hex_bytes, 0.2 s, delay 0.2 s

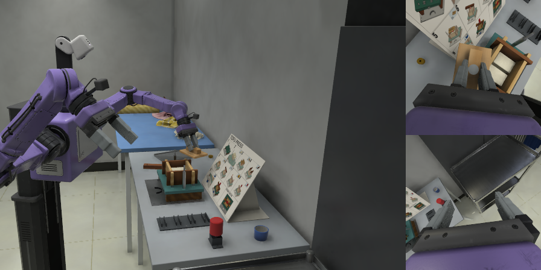R -189 281 877, 73 67 -13, -21 4 -98, 94. L -26 559 1720, 38 81 -45, -77 0 -64, 26. Base. Camera 1526, 1 27 96, 100 -3 0

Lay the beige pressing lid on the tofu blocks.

80080080080080080000086297B8A56F880A94EDB2800800800
